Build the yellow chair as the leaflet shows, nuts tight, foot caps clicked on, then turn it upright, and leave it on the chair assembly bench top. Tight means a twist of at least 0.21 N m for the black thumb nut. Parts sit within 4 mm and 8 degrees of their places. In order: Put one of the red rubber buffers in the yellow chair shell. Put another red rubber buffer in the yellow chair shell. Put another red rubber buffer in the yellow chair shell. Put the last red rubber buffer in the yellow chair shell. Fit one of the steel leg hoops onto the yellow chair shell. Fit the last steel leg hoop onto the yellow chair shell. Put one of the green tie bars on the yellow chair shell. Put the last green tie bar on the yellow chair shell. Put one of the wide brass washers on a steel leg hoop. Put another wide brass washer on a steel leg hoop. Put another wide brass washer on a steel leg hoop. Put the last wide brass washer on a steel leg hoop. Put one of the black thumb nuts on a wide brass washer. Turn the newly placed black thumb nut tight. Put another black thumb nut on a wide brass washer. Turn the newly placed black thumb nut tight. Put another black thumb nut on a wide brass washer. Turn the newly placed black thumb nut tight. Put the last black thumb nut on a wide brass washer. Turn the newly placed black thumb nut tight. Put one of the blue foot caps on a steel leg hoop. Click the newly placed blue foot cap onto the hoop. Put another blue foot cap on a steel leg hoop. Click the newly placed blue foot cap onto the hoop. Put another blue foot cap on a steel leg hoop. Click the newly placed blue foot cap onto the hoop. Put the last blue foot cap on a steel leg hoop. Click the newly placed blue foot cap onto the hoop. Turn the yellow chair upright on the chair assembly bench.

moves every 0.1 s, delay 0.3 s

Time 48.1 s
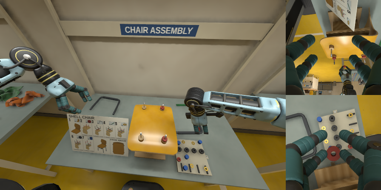C544 R574614309545589487471500404017t519483631i519516631m481518631r481482631e610547272 L430580320544589488525500597055t519536631i519465631m481465631r481536631e374545257

R438477532500480500500r500510497
R436487532501482500500
R434496532501483500500
R433501532501485501500m500490497
R433503532501485501500r500511496
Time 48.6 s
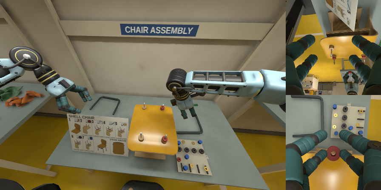C544 R554597322547588500501499400017t519483631i519516631m481517631r481482632e593533283 L430580320544589488525500597055t519536631i519465631m481465631r481536631e375545257

R433504532501485501500m500489496
R434505532501485501500
R435505531501485501500r500511496
R438504530501486501500
R447503525502488501500r500512496
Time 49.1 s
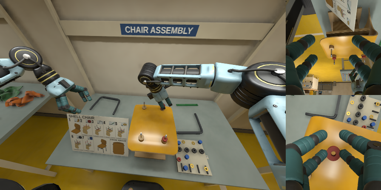C544 R528597335547588509522499402017t519483631i519516631m481518631r481482631e568535293 L430580319544589488525500597055t519536631i519465631m481465631r481536631e375545257

R460503519502490501500m500488496
R476502511
R489501505
hold
hold
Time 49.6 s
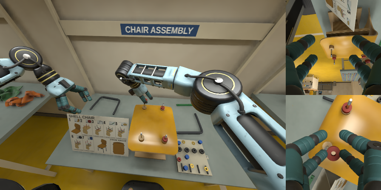C544 R505598347544588517538498408017t519483631i519517631m481517631r481482631e543541293 L431580319544589488525500597055t519536631i519465631m481465631r481536631e375545257

Rr500513496
Rm500487496
R504503500
R511508503m500487495r500513495
R514511505
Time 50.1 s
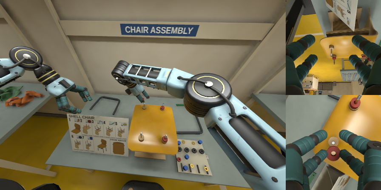C544 R501598349543588519541500409017t519483631i519517631m481517631r481482631e539542292 L431580319544589488525500597055t519536631i519465631m481465631r481536631e375545257

R513511505
R508509502
R504508500m500486495
R502507498r500514495
R501507498
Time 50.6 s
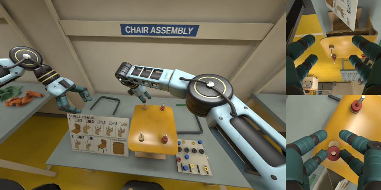C544 R504601350543588519541500409017t519483631i519517631m481517631r481483631e542543293 L431580319544589488525500597055t519536631i519465631m481465631r481536631e375545257

R502511498
R502517499
R502524499
R501529499m500485494
R501529498r500514494
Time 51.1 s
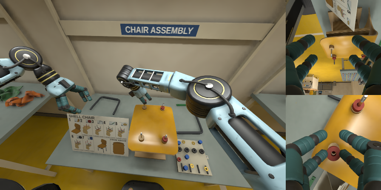C544 R505605351543588519541500409017t519483631i519517631m481517631r481483631e542545294 L431580319544589488525500597055t519536631i519465631m481465631r481536631e375545257

R501523498
R501516498t500491500i500509500m500495496r500505496
Rm500496496r500503496
Rm500498497r500502497
Rm500499498r500501498
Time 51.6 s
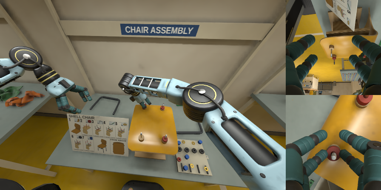C544 R505615351543588519541500409017t519483631i519517631m481517631r481483631e541550294 L431580319544589488525500597055t519536631i519465631m481465631r481536631e375545257

Rm500500499r500500499
Rm500501499r500499500
Rm500502500r500498501
Rm500502501r500497501
Rm500504502r500495502
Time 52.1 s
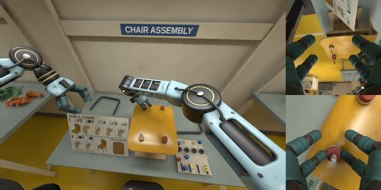C544 R505617351543588519541500409034t519474631i519525631m481519629r481481629e541551294 L431580319544589488525500597055t519536631i519465631m481465631r481536631e375545257

Rm500505502r500495502
hold
hold
hold
hold
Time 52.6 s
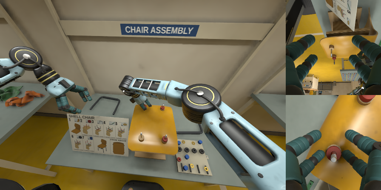C544 R505617351543588519541500409035t519474631i519525631m481522630r481477630e541551294 L431580319544589488525500597055t519536631i519465631m481465631r481536631e375545257

R502499498
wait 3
R501489498
R501477498
R502461498
R506452497500499500500
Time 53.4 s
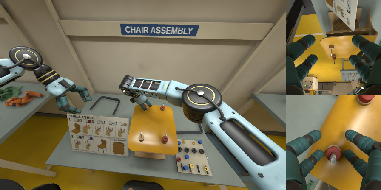C544 R505617351543588519541500409035t519474631i519525631m481525631r481475631e541551294 L431580319544589488525500597055t519536631i519465631m481465631r481536631e375545257

R522454489499496501500
R539463480498493502500
R556476472497490503500
R566486467497489503500
R570492464497488503500
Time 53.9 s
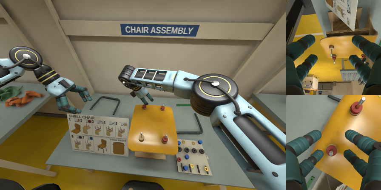C544 R508603349542589520543500410035t519474631i519525631m481525631r481475631e546543294 L431580319544589488525500597055t519536631i519465631m481465631r481536631e375545257

R570494462496488503500t500501500i500498500m500499500r500502500e583486476
R570495462496488503500i500499500r500501500e580490468
R570497462495488503500e578495460
R570501461495488504500r500499500
R568507461495487504500
